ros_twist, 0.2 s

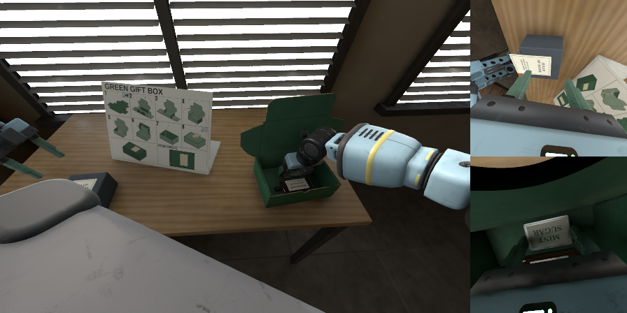R 616 -28 22, 23 14 -96, 53 -85 0, 84. L 259 644 162, 11 -39 -92, 96 30 -1, 67. Base. Head 22 48. Camera 174 29 538, 62 25 -74, 37 -93 0

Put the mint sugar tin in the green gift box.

right_twist: {linear: {x: 0.000, y: 0.000, z: 0.000}, angular: {x: 0.00, y: 0.00, z: 0.00}}
right_gripper: {position: 0.081}
left_twist: {linear: {x: -0.003, y: -0.001, z: -0.003}, angular: {x: -0.02, y: -0.01, z: 0.13}}
left_gripper: {position: 0.067}
cmd_vel: {linear: {x: 0.000, y: 0.000}, angular: {z: 0.00}}
head: {pan: 0.00, tilt: 0.00}
